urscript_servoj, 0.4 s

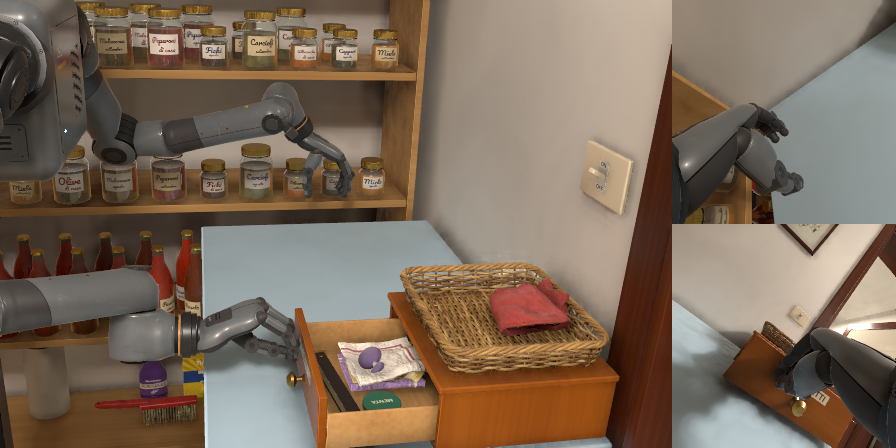R joints -19 52 -40 125 103 47 -72, 443 -209 65, 77 1 -64, 64 2 77, 0, tips 16 41 123, 24 53 124, 6 51 124, -13 51 121. L joints 8 34 -8 105 21 -72 26, 586 343 126, 0 -1 -100, -99 -12 0, 62, tips 17 -7 123, 27 -86 124, 6 -86 125, -16 -86 121. Torso joints 688. Base. Camera 342 -1144 630, 17 92 -36, 99 -16 4
servoj([-0.3271, 0.9149, -0.6937, 2.1807, 1.8048, 0.8272, -1.2628]) # right
rq_move(255) # right
set_thumb([0.016, 0.041, 0.123]) # right
set_index([0.024, 0.053, 0.124]) # right
set_middle([0.006, 0.051, 0.124]) # right
set_ring([-0.013, 0.051, 0.121]) # right
servoj([0.1481, 0.5940, -0.1433, 1.8317, 0.3733, -1.2564, 0.4451]) # left
rq_move(89) # left
set_thumb([0.017, -0.007, 0.123]) # left
set_index([0.027, -0.086, 0.124]) # left
set_middle([0.006, -0.086, 0.125]) # left
set_ring([-0.016, -0.086, 0.121]) # left
set_torso([0.688])
set_base([0.000, 0.000, 0.0000])

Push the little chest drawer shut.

servoj([-0.2565, 0.8849, -0.6732, 2.1301, 1.8752, 0.7881, -1.2978]) # right
set_thumb([0.017, 0.043, 0.123]) # right
set_index([0.024, 0.051, 0.124]) # right
set_middle([0.006, 0.050, 0.124]) # right
set_ring([-0.013, 0.052, 0.121]) # right
servoj([0.1530, 0.5934, -0.1453, 1.8236, 0.3743, -1.2548, 0.4441]) # left
rq_move(90) # left
set_middle([0.006, -0.087, 0.125]) # left
set_ring([-0.016, -0.087, 0.121]) # left
set_base([0.000, 0.000, -0.0002])
